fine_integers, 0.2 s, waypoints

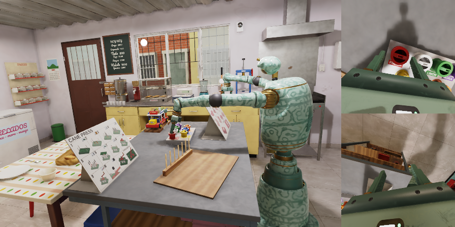R 593 -392 1077, 0 0 -100, -62 -78 0, 69. L 673 448 963, 27 14 -95, 48 -88 0, 69. Base. Camera -239 1610 1413, 61 -77 -21, -79 -61 -7
59269,-39231,107688,-29615,10378,70,6942,67317,44836,96311,-29424,-7450,-4540,6887,0,0,0

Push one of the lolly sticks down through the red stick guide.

59209,-39164,107740,-29618,10380,56,6942,65025,47843,98341,-29606,-6964,-4739,2887,5,1,-3
